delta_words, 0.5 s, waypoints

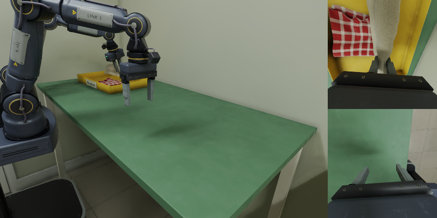R -75 209 625, 0 100 0, -75 0 -67, 80. L -283 233 1300, 20 96 20, 68 -28 68, 20. Base. Camera 340, 1 36 93, 100 -3 0

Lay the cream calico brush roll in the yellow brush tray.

R right 0 L right 3 up 3 away 98 tipaway 3 tipright 3 close 2 B500500500
